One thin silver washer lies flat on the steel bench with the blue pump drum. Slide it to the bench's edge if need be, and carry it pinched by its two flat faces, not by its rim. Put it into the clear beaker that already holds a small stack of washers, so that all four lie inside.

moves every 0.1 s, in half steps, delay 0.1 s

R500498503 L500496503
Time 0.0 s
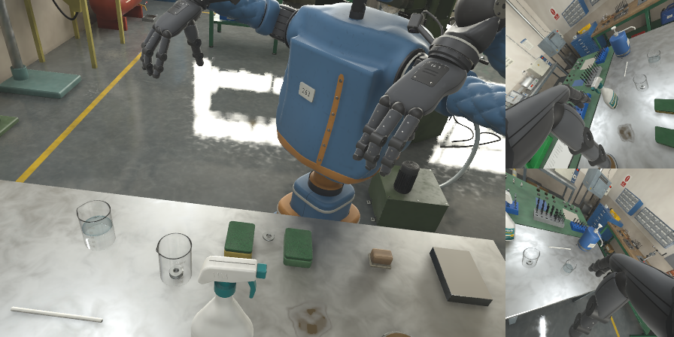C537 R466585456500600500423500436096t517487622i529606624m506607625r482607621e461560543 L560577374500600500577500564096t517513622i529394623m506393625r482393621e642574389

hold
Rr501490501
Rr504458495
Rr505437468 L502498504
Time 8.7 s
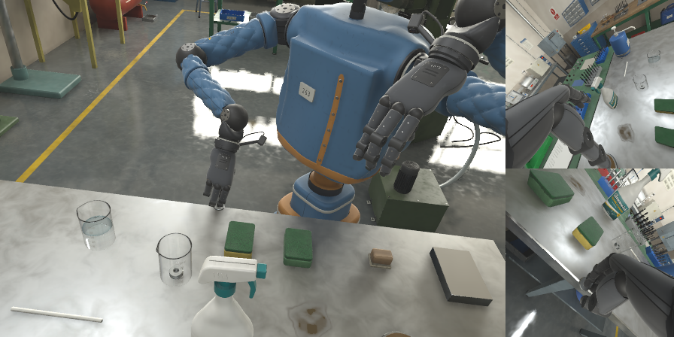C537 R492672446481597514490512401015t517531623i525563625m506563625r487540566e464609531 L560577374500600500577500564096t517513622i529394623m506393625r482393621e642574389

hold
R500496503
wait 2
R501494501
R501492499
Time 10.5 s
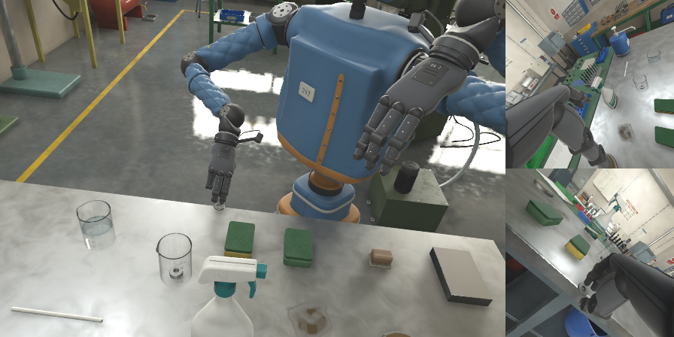C537 R493671447486596475494474404023t517527623i525566625m506567625r487540566e465624552 L560577374500600500577500564096t517513622i529394623m506393625r482393621e642574389

R500500506490500499500e591614541
R495504509490500499500e590596535
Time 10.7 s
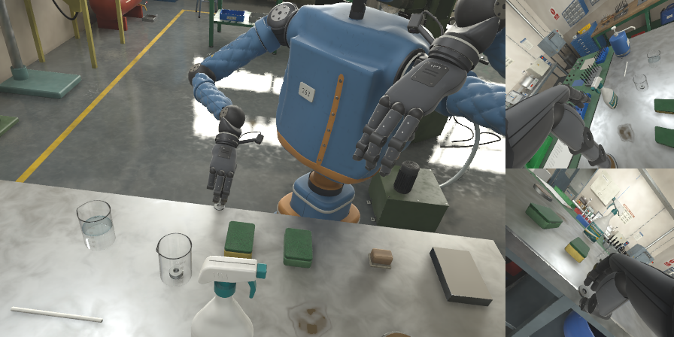C537 R494670446487595471494470405023t517527623i525566625m506567625r487540566e472636556 L560577374500600500577500564096t517513622i529394623m506393625r482393621e642574389

R496504507490500499500e584576524
R497506506482500499500e582560527
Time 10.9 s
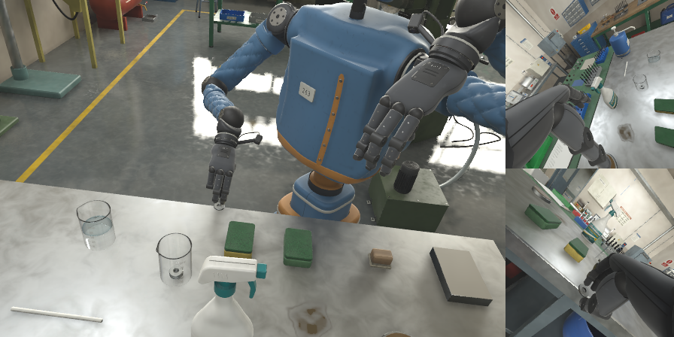C537 R493671447487594468494467406023t517527623i525566625m506567625r487540566e483647560 L560577374500600500577500564096t517513622i529394623m506393625r482393621e642574389

R500510506472500498500e572546540 L500496503
R502512504465500497500e554528542
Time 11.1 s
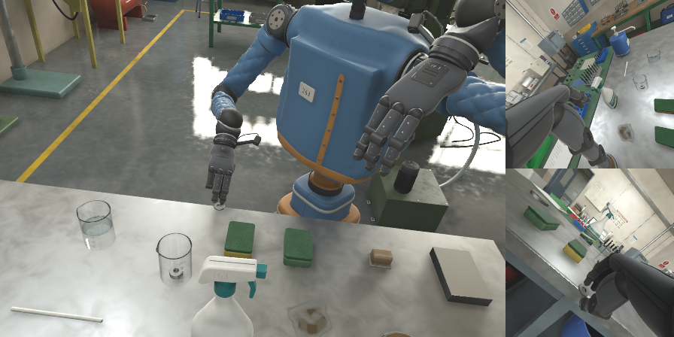C537 R493672447488592462494461408023t517527623i525566625m506567625r487540566e492654563 L560577374500600500577500564096t517513622i529394623m506393625r482393621e642574389

R503512500463498496500e535516536
R500510497463496496500e524510527
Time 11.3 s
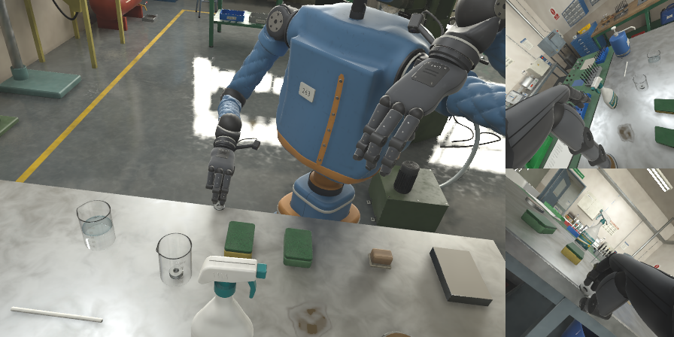C537 R493673447489586450494449414023t517527623i525566625m506567625r487540566e498657568 L560577374500600500577500564096t517513622i529394623m506393625r482393621e642574389

R500510494462496494500e518506516
R501508490472498495500e511504502
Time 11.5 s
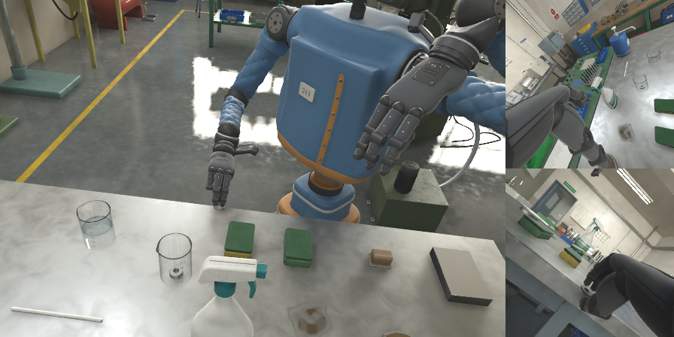C537 R493674446491578439494438422023t517527623i525567625m506567625r487540566e501658571 L560577374500600500577500564096t517513622i529394623m506393625r482393621e642574389

R502502486486500498500e504502487
R501494487e498502485
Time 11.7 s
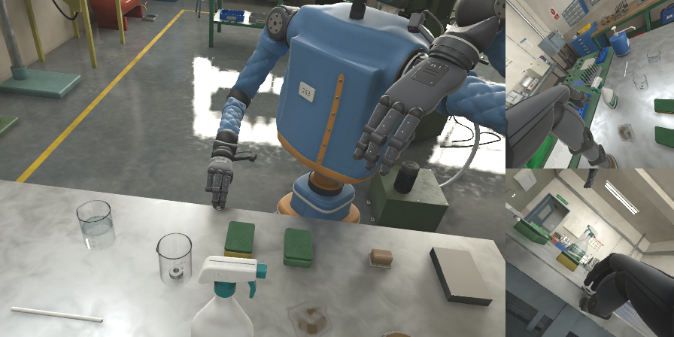C537 R493675444493571430494430429023t517527623i525567625m506567625r487540566e502659572 L560577374500600500577500564096t517513622i529394623m506393625r482393621e642574389

R500486494e497500492
R499480501
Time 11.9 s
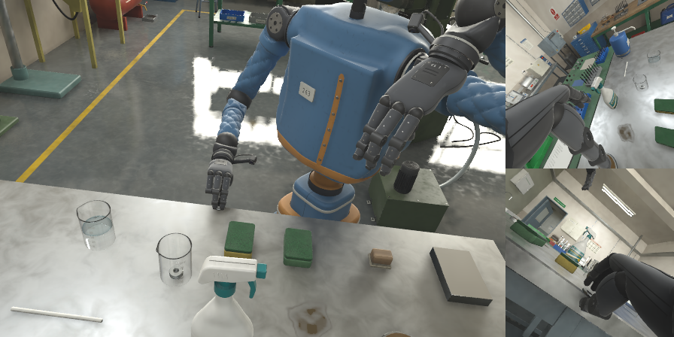C537 R493675442493569428493428431023t517527623i525567625m506567625r487540566e502659571 L560577374500600500577500564096t517513622i529394623m506393625r482393621e642574389

R500476503
R500484503
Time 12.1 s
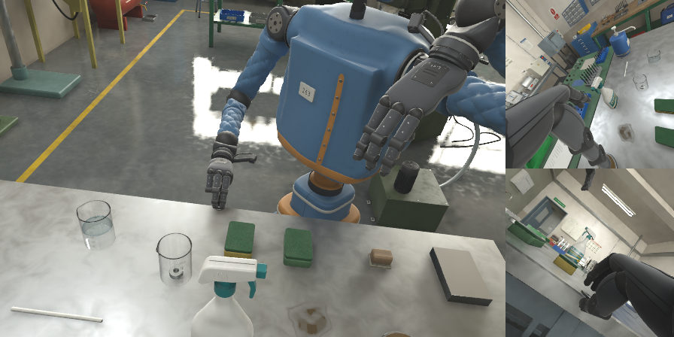C537 R493673442493569428493428431024t517526623i525567625m506567625r487540566e502659570 L560577374500600500577500564096t517513622i529394623m506393625r482393621e642574389

hold
hold
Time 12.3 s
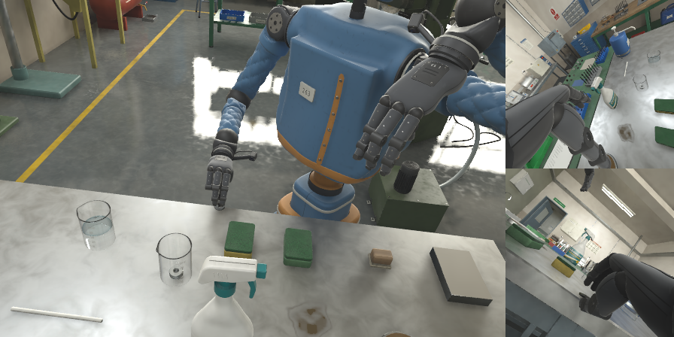C537 R493672442493570428493428431024t517526623i525567625m506567625r487540566e502659570 L560577374500600500577500564096t517513622i529394623m506393625r482393621e642574389

Rt500503500i500497500m500497500
Rt500504500i500495500m500495500
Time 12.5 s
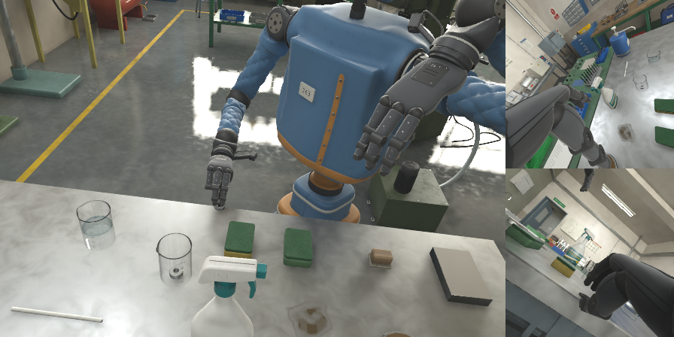C537 R493671442493570428493428431024t517526623i525567625m506567625r487540566e502659570 L560577374500600500577500564096t517513622i529394623m506393625r482393621e642574389

Rt500504500m500495500
Rt500504500i500495500m500495500
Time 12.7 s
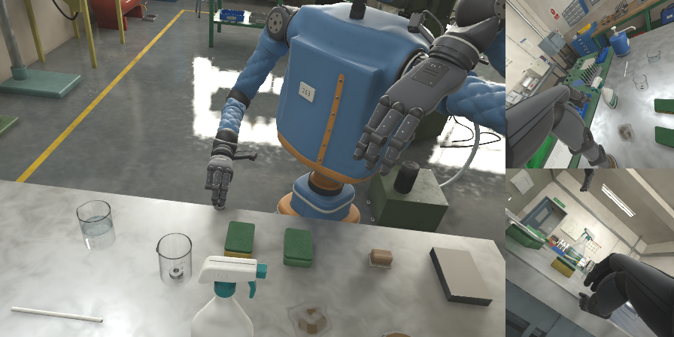C537 R493671442493570428493428431020t517528623i525564625m506564625r487540566e502659570 L560577374500600500577500564096t517513622i529394623m506393625r482393621e642574389

Rt500504500i500495500m500495500
Rt500504500i500495500m500495500
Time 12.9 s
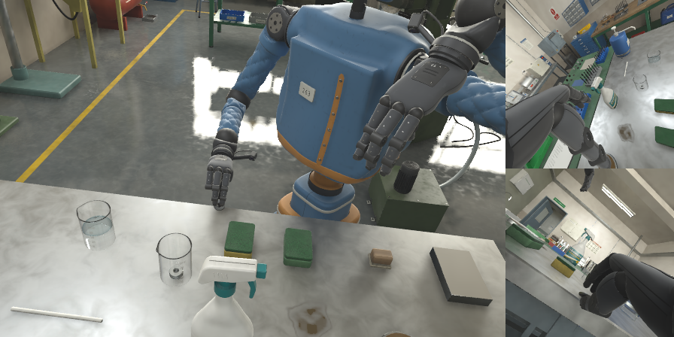C537 R493671442493570428493428431014t517530623i525561625m506560625r487540566e502659570 L560577374500600500577500564096t517513622i529394623m506393625r482393621e642574389

Rt500504500i499495500m500495500
Rt500499500i499495500m500495500
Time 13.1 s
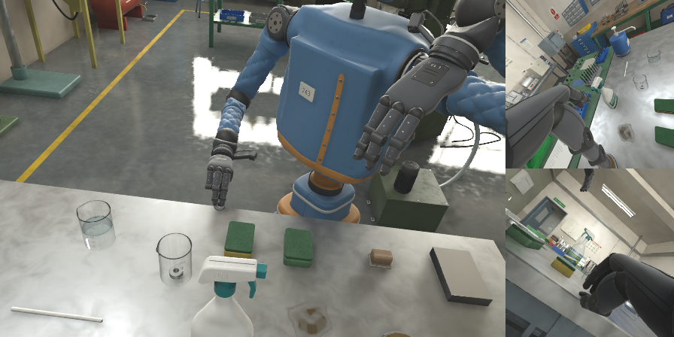C537 R493671443493570429493428431010t517531624i524558625m506557625r487540566e502659571 L560577374500600500577500564096t517513622i529394623m506393625r482393621e642574389

Ri499494500m500495500
Rt500504499i500499499m500499499r500501500
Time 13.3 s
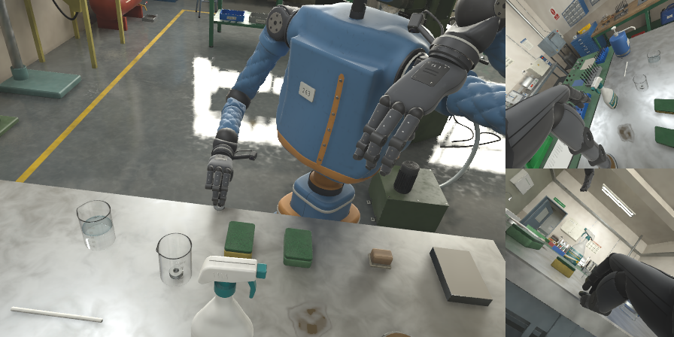C537 R493671443493570429493428431007t517532624i524555625m506555625r487540566e502659571 L560577374500600500577500564096t517513622i529394623m506393625r482393621e642574389

Rt501509498i500497498m500498498r500501498
Rr500500497
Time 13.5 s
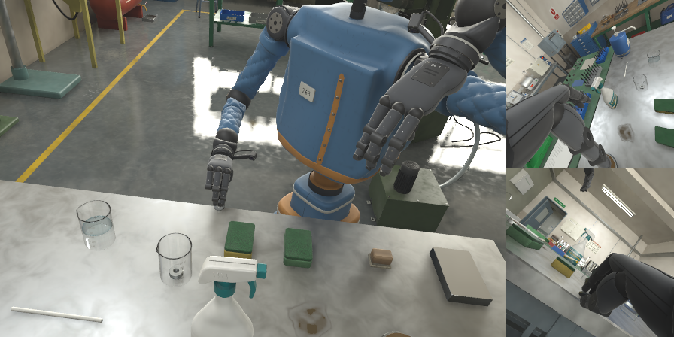C537 R493671442493570429493428431005t517531623i524552625m506553625r487540566e502659570 L560577374500600500577500564096t517513622i529394623m506393625r482393621e642574389

R500496500r500500497
R501490499r500500497
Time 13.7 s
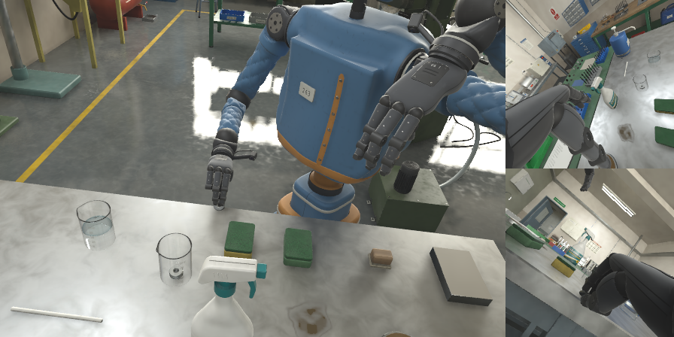C537 R493672443493570429493428431003t517533623i524552624m506553623r487540565e502659571 L560577374500600500577500564096t517513622i529394623m506393625r482393621e642574389

R500480497
R500466497r500501498
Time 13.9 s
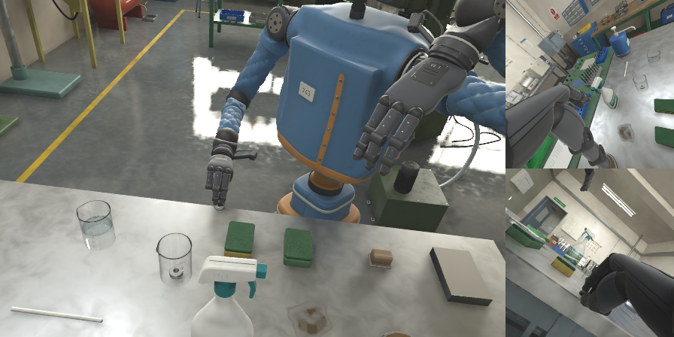C537 R493671443493570429493429430003t517533623i524552624m506552623r487540563e502659571 L560577374500600500577500564096t517513622i529394623m506393625r482393621e642574389

R501458499t500506499
R501458501t500506498i500497499m500498499
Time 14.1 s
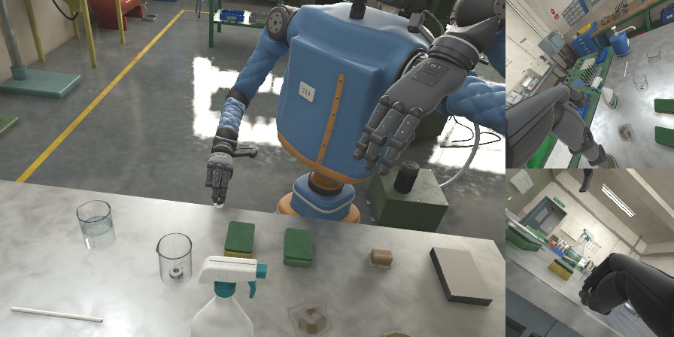C537 R493668442493570429493428431001t517535623i524553624m506553623r487541562e501658570 L560577374500600500577500564096t517513622i529394623m506393625r482393621e642574389

R500464503t500507498i500496499m500497499r500500498
R500476503t501508498i500495499m500496499
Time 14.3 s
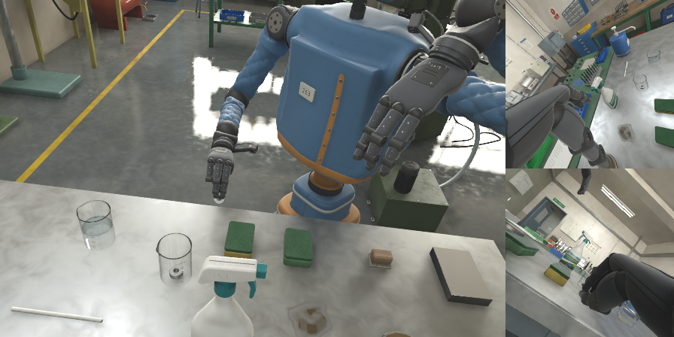C537 R493664442493570428493428431001t517536623i524553624m506553623r487541561e500658569 L560577374500600500577500564096t517513622i529394623m506393625r482393621e642574389

R500486503t501509497i500495498m500496498r500501498
Rt501511497i499494498m500495498r500501498
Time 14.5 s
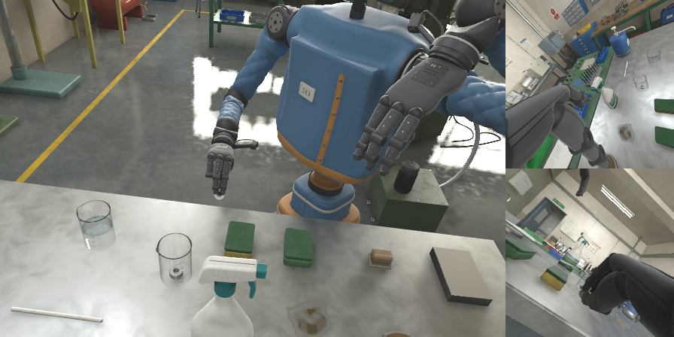C537 R493661442493570429493428431000t517536623i524552624m506552624r487541560e499658569 L560577374500600500577500564096t517513622i529394623m506393625r482393621e642574389

Ri499493497r500501498
Rm500495498
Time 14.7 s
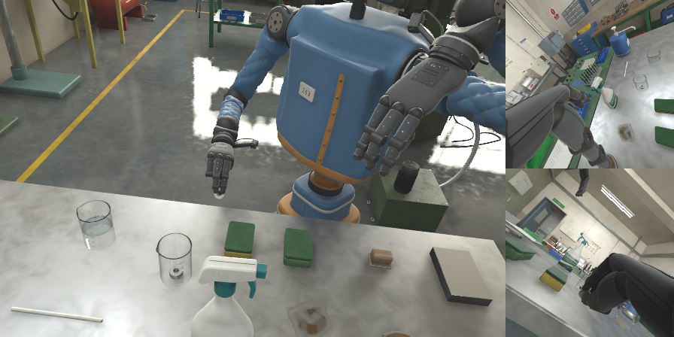C537 R493660442493570429493428431000t517536623i524552624m506552623r487542559e499658569 L560577374500600500577500564096t517513622i529394623m506393625r482393621e642574389

hold
R500494500
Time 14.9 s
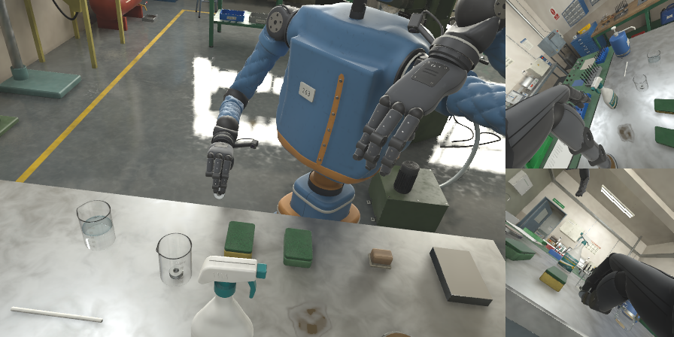C537 R493660442493570428493428431000t517536623i524552624m506552624r487542558e499658569 L560577374500600500577500564096t517513622i529394623m506393625r482393621e642574389

R497486492503500500500
R494474478506502500500
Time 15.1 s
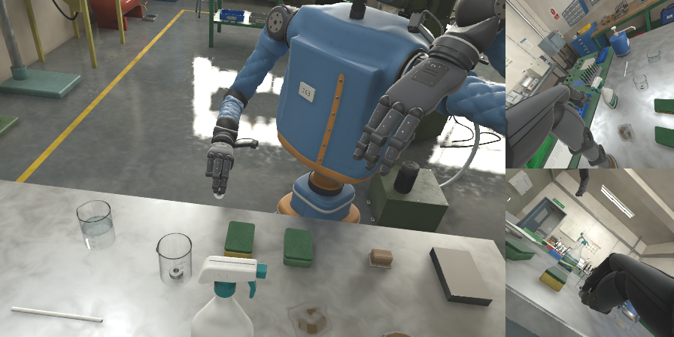C537 R493660442493570428493428431000t517536623i524552624m506552624r487542557e499658569 L560577374500600500577500564096t517513622i529394623m506393625r482393621e642574389

R486458457513506498500
R481444438517508497500e471482408
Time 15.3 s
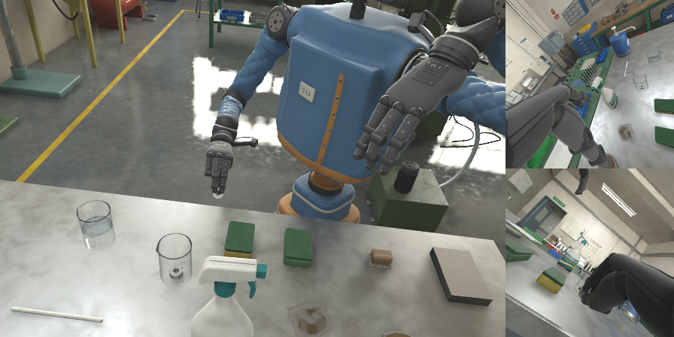C537 R492657438493572431492431428000t517536623i524552624m506552624r487542557e497657561 L560577374500600500577500564096t517513622i529394623m506393625r482393621e642574389

R478440427518510495500e455464395
R477444424521510495500e442442395
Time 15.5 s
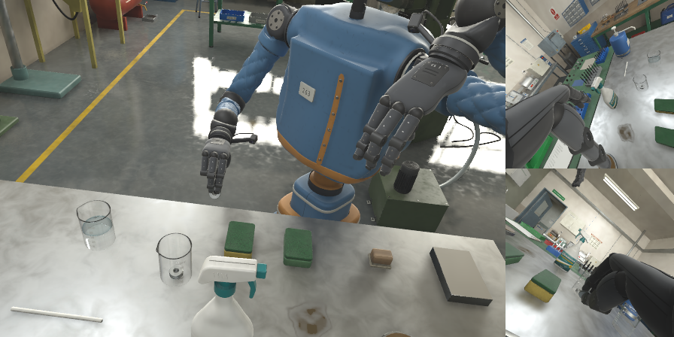C537 R490652432492576435490435425000t517536623i524552624m506552624r486542557e495656555 L560577374500600500577500564096t517513622i529394623m506393625r482393621e642574389

R476450423521510495500e437420398
R474456419520510496500e440406400
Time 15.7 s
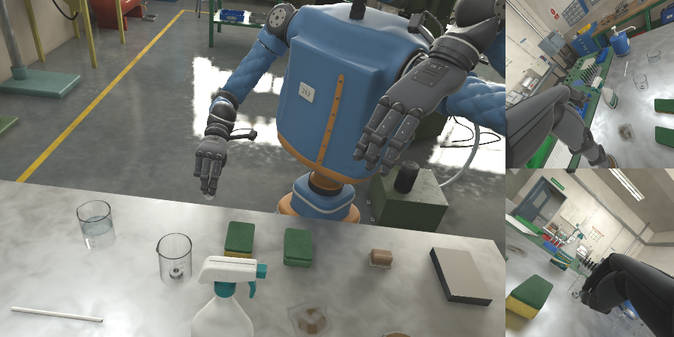C537 R487647424491581442485441420000t517536623i524552624m506552624r486542557e489650544 L560577374500600500577500564096t517513622i529394623m506393625r482393621e642574389

R473466417520510496500e451396403
R473472415521510495500e467388404
